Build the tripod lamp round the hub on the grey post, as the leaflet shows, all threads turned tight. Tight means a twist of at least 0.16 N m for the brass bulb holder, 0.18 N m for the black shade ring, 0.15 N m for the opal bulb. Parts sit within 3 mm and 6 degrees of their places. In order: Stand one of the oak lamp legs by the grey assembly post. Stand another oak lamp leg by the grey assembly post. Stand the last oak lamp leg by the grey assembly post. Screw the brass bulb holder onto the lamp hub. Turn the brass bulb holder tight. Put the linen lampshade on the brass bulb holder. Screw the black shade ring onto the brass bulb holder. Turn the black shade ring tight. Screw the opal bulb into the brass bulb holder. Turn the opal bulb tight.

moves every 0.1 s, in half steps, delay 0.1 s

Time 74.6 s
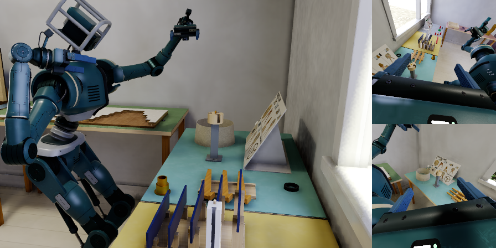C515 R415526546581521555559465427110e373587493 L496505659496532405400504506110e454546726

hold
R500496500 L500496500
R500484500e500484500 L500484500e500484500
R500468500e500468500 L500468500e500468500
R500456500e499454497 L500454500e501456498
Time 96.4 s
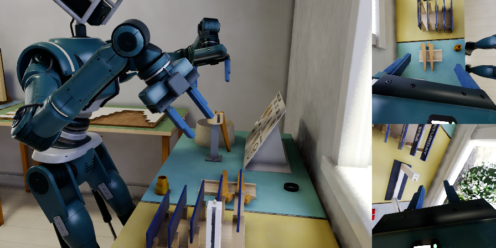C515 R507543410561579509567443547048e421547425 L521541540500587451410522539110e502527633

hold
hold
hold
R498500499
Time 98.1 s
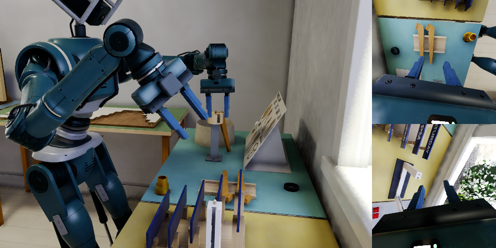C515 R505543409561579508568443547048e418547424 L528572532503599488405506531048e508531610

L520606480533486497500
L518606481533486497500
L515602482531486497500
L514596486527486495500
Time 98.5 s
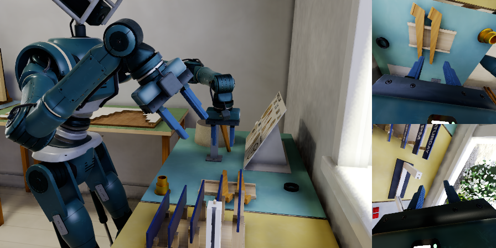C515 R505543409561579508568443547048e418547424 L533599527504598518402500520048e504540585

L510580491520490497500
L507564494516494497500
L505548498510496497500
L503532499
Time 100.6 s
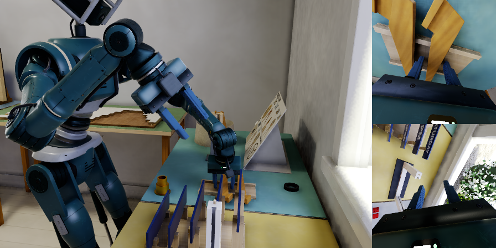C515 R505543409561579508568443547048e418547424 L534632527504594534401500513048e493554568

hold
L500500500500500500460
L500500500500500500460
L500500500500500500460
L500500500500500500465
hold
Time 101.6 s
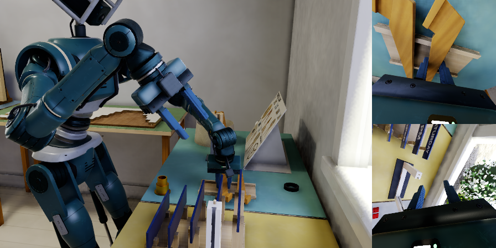C515 R505543409561579508568443547048e418547424 L534630527504594534401500512027e494553569

L474458514491496512500
L459450523487494519500
L447442534482492525500
L436436546478492530500
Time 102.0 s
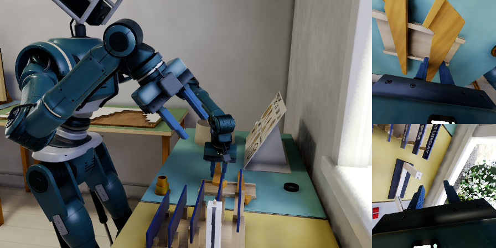C515 R505543409561579508568443547048e418547424 L525620532491597524401488509027e502550587

L431430558477490534500
L431430564476490536500
L432432567474492535500
L437434572472492534500
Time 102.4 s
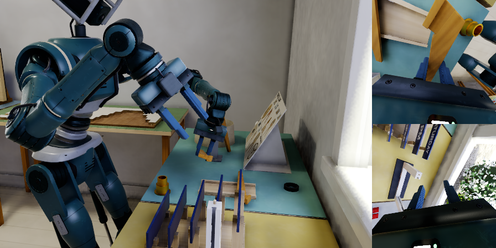C515 R505543409561579508568443547048e418548424 L511604545467594504406466507027e504548614

L441434578471492532500
L448436583469492531500
L453440585468492529500
L461444588467490526500
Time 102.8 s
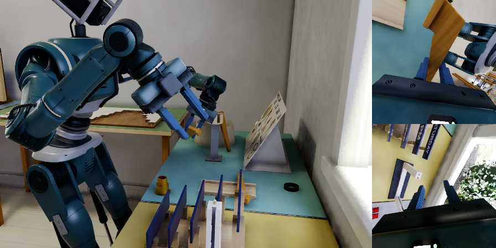C515 R505543409561579508568443547048e418548424 L500592561449585484414451511027e499548635

L468448593464490523500
L479456597459486519500
L492464602454482515500
L512480599450478509500
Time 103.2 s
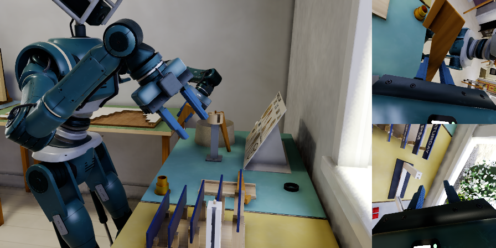C515 R505543409561579508568443547048e418548424 L494581581441568456420442518027e481543660

L532500591448474502500
L546520577451472494500
L556536557457470490500
L554542537466472489500
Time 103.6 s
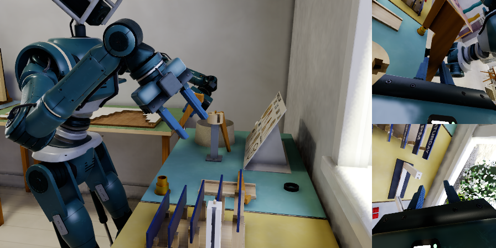C515 R505543409561579508568443547048e418547424 L504584601456541420415452522027e463535674

L546542519474478488500
L533534508484486492500
L518526503493494497500
L506522500496498499500
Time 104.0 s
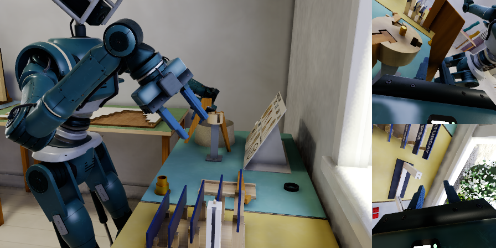C515 R505543409561579508568443547048e418547424 L511591604468532411410459517027e464539673

L501518498
L500514500
hold
hold
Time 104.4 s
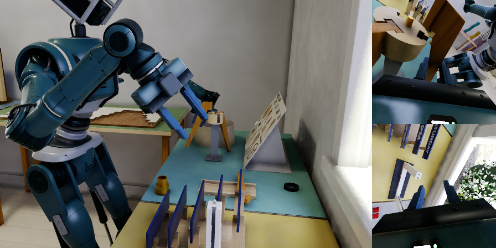C515 R505543409561579508568443547048e418547424 L512594604469531410410460517027e465541672

hold
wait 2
L501502498500496500500
L499506497497494501500
L498512499
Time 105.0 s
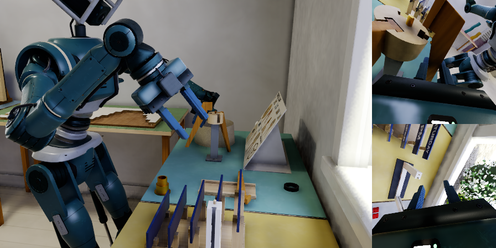C515 R505543409561579508568443547048e418547424 L512595604470531410410460516027e465541672

L500518500
L500520500
L500518500
L500510500
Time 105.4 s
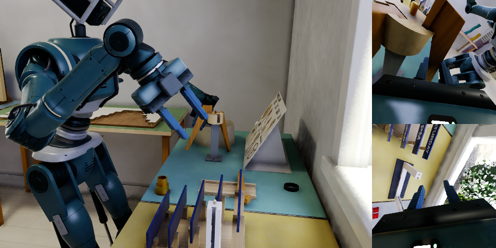C515 R505543409561579508568443547048e418547424 L512599604471530409410460516027e466543672

hold
hold
L500512500
L500524500
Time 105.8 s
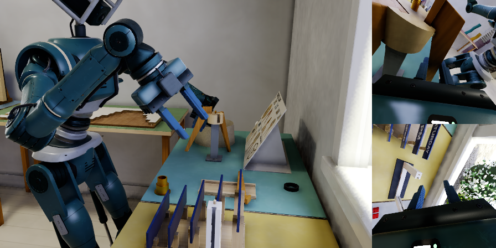C515 R505543409561579508568443547048e418547424 L512599604471530409410460515027e466543672

L500528500
L500526500
L498520499
L498514499
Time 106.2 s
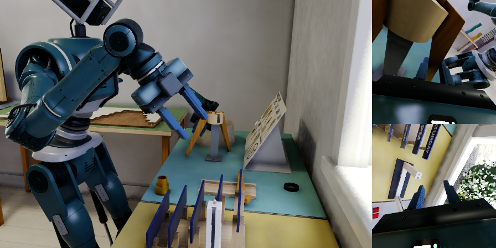C515 R505543409561579508568443547048e418547424 L512605604471530409410460516027e467547670

hold
hold
hold
L500500500500500500521
hold
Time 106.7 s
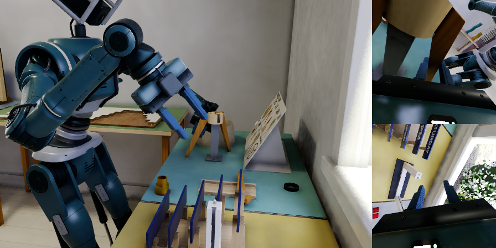C515 R505543409561579508568443547048e418547424 L512606604471530409410460516027e467548670

hold
hold
hold
hold
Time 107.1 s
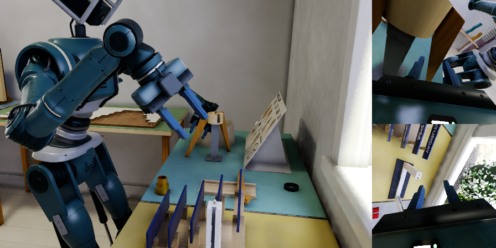C515 R505543409561579508568443547048e418547424 L511606604471530409410460516048e467548670

L504498508
L507494522
L511486538
L518480556
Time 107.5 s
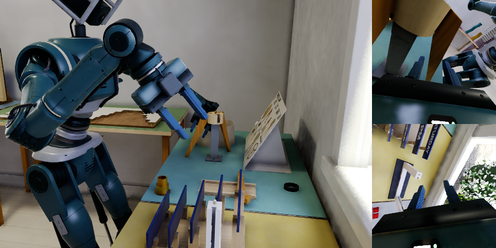C515 R505543409561579508568443547048e418547424 L513605608471530409410460516048e467547670

L523460564500504494500
L528432562498512482500
L534410545498520471500e515472499
L541400522499524463500
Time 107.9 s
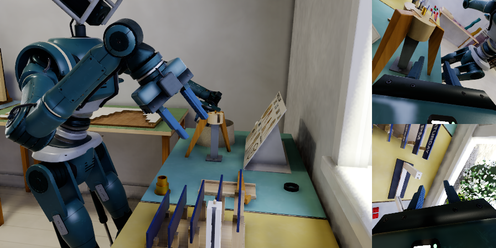C515 R505543409561579508568443547048e418547424 L519591621468533411407472524048e468543670

L543396499505526459500
L542398479512526457500
L541404464517524453500
L538414456521524448500
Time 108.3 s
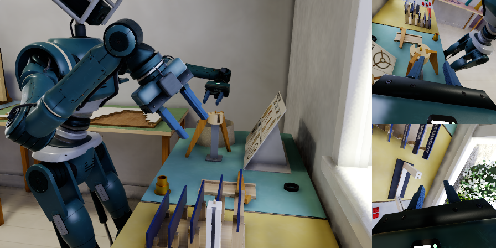C515 R505543409561579508568443547048e418547424 L529569617465551421409500541048e473538668

L524430458526522448500
L507448464528518447500
L489470477526516448500
L473494492522516453500
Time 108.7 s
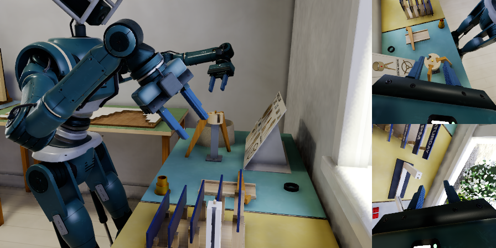C515 R505543409561579508568443547048e418547424 L531557610481577439422525557048e473533669

L468514499517512466500
L476522495510506480500
L488518493503502493500
L497510497
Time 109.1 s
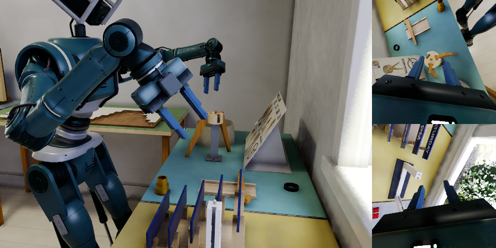C515 R505543409561579508568443547048e418547424 L526561609492584447431534564048e466530674

hold
hold
hold
B499501504
B497504514
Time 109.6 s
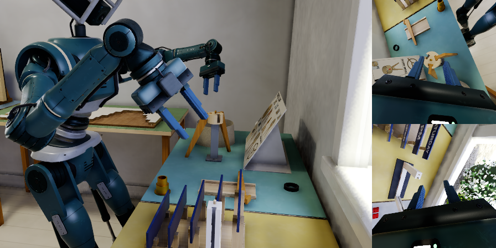C515 R505543409561579508568443547048e418547424 L526561609492584447430533564048e465530674

L499500502 B495508527
B492512541
B489515553
B487518563
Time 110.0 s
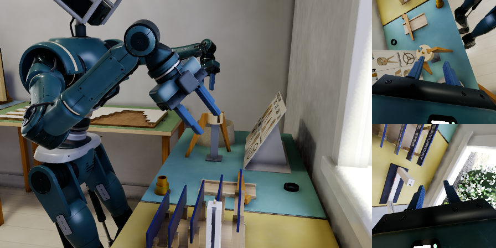C515 R515543421560579513564443552048e426547429 L520561622496584446426533558048e455530682

B486519569
B485520571
B485520571
B486518567
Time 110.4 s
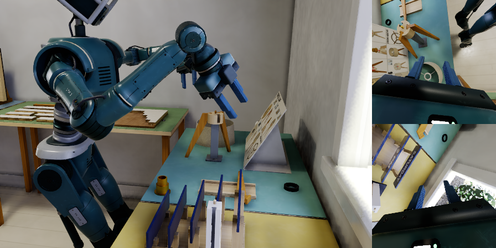C515 R536543457556579525552443564048e448547447 L500561655507584446415533542048e424530700

B487516561
B490514552
B492511540
B495508526
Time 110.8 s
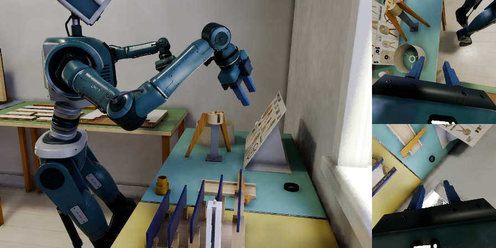C515 R549543496550579535538443573048e466547469 L473561682518584449409534523048e388530711

B498504512
hold
hold
hold
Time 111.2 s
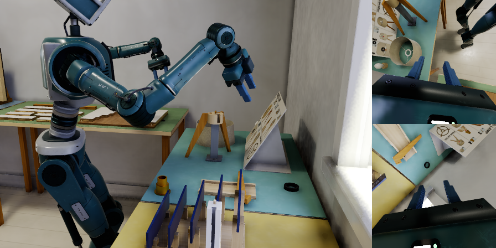C515 R551543503549579537536443574048e467547472 L468561686519584449408534520048e384530712

hold
hold
hold
hold
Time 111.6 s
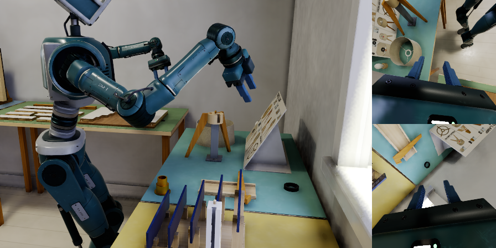C515 R551543503549579537536443574048e467547472 L469561686519584450408533521048e384530712

R499500502
R502498507503498499500
R503494516508496496500
R505490526512496496500e499498497
R504488536517494496500e501496498
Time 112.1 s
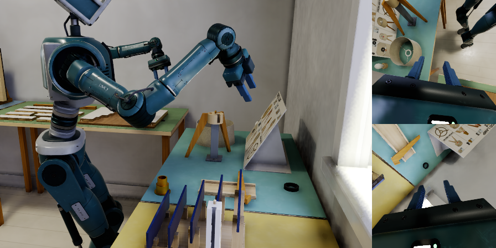C515 R551542505549577541533440573048e467548472 L469561686519584450408533521048e384530712

R505482543519492494500e500498500
R504478553524490492500e499498497
R504470557531490492500e499498497
R500464562536490494500e501496498
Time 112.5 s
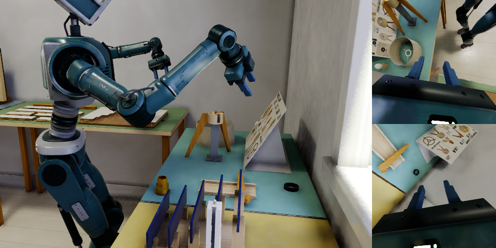C515 R552538514550568553527429565048e467547472 L469561686519584450408533521048e384530712

R499458566540490496500e500498500
R499450566544490495500e500500500
R498442563550492497500e497500497
R498436557555494501500e499500497
